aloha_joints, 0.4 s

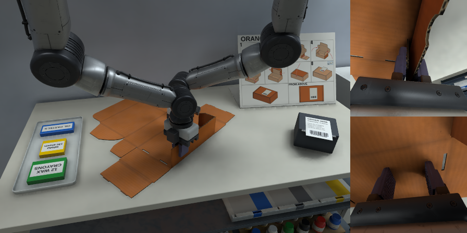R joints 7 14 -55 71 15 -64 22, 295 -98 15, 0 0 -100, 44 -90 0, 56. L joints 23 7 -107 78 22 -67 35, 149 -32 42, 0 1 -100, -90 -44 -1, 12. Torso joints 623. Base. Camera -447 237 587, 77 -33 -54, -39 -92 -1
[0.409, 0.125, -1.870, 1.368, 0.385, -1.161, 0.613, 0.13, 0.121, 0.245, -0.957, 1.237, 0.268, -1.122, 0.383, 0.60, 0.623, 0.000, 0.000, 0.000]

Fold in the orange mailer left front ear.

[0.409, 0.128, -1.870, 1.378, 0.386, -1.158, 0.611, 0.24, 0.126, 0.231, -0.959, 1.196, 0.266, -1.092, 0.378, 0.60, 0.622, 0.000, 0.000, 0.000]
